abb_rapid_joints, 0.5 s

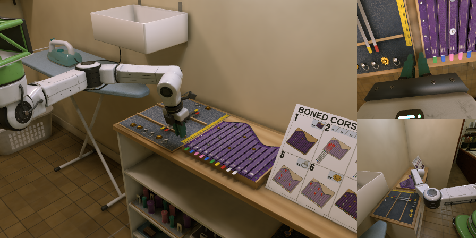R joints -3 86 88 87 -74 -85 117, 760 -366 77, 22 -9 -97, -36 -93 0, 15. Torso joints 328. Base. Camera -269 -798 752, 81 34 -48, 38 -93 -3
MoveAbsJ [-3.3,85.7,88.2,87.2,-73.6,-85.2,117.2], vmax, fine, tool0;
g_MoveTo 14.8;
Set_torso [327.7];
Set_base [0.0,0.0,0.0];

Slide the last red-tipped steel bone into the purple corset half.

MoveAbsJ [-17.7,85.7,88.8,90.4,-75.1,-82.9,128.2], vmax, fine, tool0;
g_MoveTo 15.1;
Set_torso [326.2];
